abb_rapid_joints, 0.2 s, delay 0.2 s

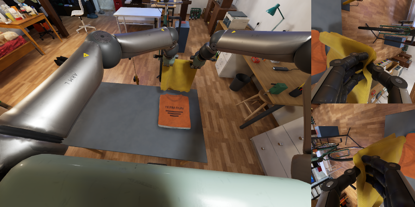R joints 106 26 -123 73 -41 -11 -41, 818 -211 423, 67 -1 -75, -75 0 -67, 5, tips 0 -13 145, 23 6 146, 0 10 147, -23 7 146. L joints 97 -4 -110 50 -54 -16 -37, 817 -25 426, 67 -1 -74, 74 -2 67, 4, tips 0 16 144, 23 1 145, 0 -6 146, -23 2 146. Torso joints 941. Base. Head 5 55. Camera 131 5 876, 57 5 -82, 9 -100 0
T_ROB_R: MoveAbsJ [106.0,25.9,-123.3,73.2,-41.4,-11.1,-40.5], vmax, fine, tool0;
T_ROB_R: g_MoveTo 4.6;
T_ROB_R: Set_thumb [0.0,-12.6,144.5];
T_ROB_R: Set_index [23.0,5.9,145.8];
T_ROB_R: Set_middle [0.0,9.7,146.8];
T_ROB_R: Set_ring [-23.0,6.6,146.0];
T_ROB_L: MoveAbsJ [97.5,-3.6,-110.2,49.6,-53.9,-15.7,-36.8], vmax, fine, tool0;
T_ROB_L: g_MoveTo 3.7;
T_ROB_L: Set_thumb [0.0,15.8,144.0];
T_ROB_L: Set_index [23.0,0.8,144.5];
T_ROB_L: Set_middle [0.0,-5.6,146.4];
T_ROB_L: Set_ring [-23.0,1.8,145.7];
Set_torso [940.8];
Set_base [0.0,0.0,0.0];
Set_head [5.0,54.9];

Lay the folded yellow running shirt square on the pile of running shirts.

T_ROB_R: MoveAbsJ [101.1,25.6,-121.4,70.3,-39.4,-13.1,-43.2], vmax, fine, tool0;
T_ROB_R: g_MoveTo 0.0;
T_ROB_R: Set_thumb [0.0,5.7,135.5];
T_ROB_R: Set_index [23.0,-1.8,142.4];
T_ROB_R: Set_middle [0.0,-1.7,142.2];
T_ROB_R: Set_ring [-23.0,-3.1,142.2];
T_ROB_L: MoveAbsJ [94.0,-4.9,-111.8,46.3,-50.5,-16.2,-38.2], vmax, fine, tool0;
T_ROB_L: g_MoveTo 0.2;
T_ROB_L: Set_thumb [0.0,-0.7,136.3];
T_ROB_L: Set_index [23.0,5.6,141.7];
T_ROB_L: Set_middle [0.0,4.7,142.4];
T_ROB_L: Set_ring [-23.0,8.9,141.2];
